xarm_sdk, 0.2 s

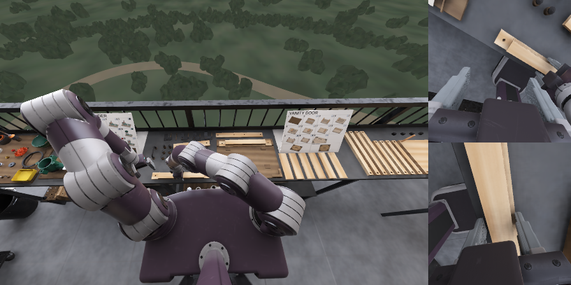R 324 198 23, 0 1 -100, 100 0 0, 49. L 295 362 193, 0 -1 -100, 34 -94 1, 94. Base. Camera 11 1 905, 53 -2 -85, -3 -100 0
right.set_servo_cartesian([323.8, 198.5, 22.8, 179.8, -0.8, 90.1])
right.set_gripper_position(440)
left.set_servo_cartesian([294.9, 362.3, 193.3, 179.7, 0.1, 20.0])
left.set_gripper_position(850)
base.move(0.0, 0.0, 0.0)

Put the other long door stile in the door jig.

right.set_servo_cartesian([323.7, 198.3, 22.9, 179.8, -0.8, 90.1])
right.set_gripper_position(78)
left.set_servo_cartesian([294.8, 362.5, 193.3, 179.7, 0.2, 20.0])
base.move(-0.1, 0.1, 0.0)
